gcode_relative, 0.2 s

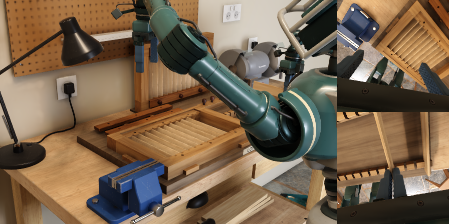R 367 -377 137, 1 9 -100, 0 -100 -9, 5. L 420 317 347, 0 0 -100, 50 -87 0, 110. Base. Camera -411 1038 621, 67 -65 -36, -69 -72 2

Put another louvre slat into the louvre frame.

T1 G91 G1 X4.3 Y49.6 Z-1.1 A5.8 B-0.4 C-0.2 S0.0
